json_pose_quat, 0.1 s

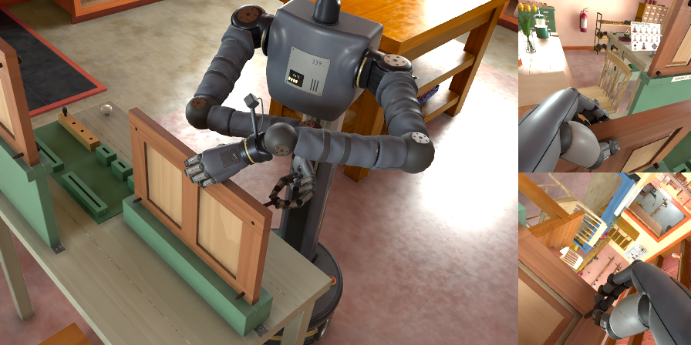R 543 153 331, 94 -32 -8, 30 93 -20, 8, tips 16 35 124, 24 57 125, 5 59 125, -10 43 55, -22 41 51. L 599 -40 380, -20 -68 -70, -94 33 -6, 18, tips 17 -31 124, 21 -65 126, 4 -63 124, -13 -62 121, -27 -60 109. Base. Camera 1399 510 1194, -69 -33 -65, -51 86 10
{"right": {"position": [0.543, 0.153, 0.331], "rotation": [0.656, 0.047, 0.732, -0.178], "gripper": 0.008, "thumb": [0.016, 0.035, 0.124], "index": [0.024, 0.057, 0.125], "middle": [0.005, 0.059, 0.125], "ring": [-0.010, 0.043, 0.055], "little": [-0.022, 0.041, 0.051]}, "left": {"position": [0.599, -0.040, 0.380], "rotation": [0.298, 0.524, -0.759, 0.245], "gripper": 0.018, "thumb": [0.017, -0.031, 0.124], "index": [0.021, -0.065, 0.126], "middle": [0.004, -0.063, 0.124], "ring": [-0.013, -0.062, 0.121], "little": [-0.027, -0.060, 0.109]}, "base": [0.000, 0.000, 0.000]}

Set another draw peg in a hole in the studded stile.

{"right": {"position": [0.550, 0.163, 0.339], "rotation": [0.663, 0.030, 0.726, -0.179], "gripper": 0.000, "thumb": [0.016, 0.045, 0.120], "index": [0.022, 0.051, 0.123], "middle": [0.005, 0.052, 0.122], "little": [-0.021, 0.041, 0.051]}, "left": {"position": [0.599, -0.040, 0.378], "rotation": [0.298, 0.526, -0.758, 0.244], "gripper": 0.003, "thumb": [0.018, -0.062, 0.111], "index": [0.021, -0.047, 0.120], "middle": [0.004, -0.053, 0.120], "ring": [-0.012, -0.059, 0.120], "little": [-0.027, -0.058, 0.108]}}
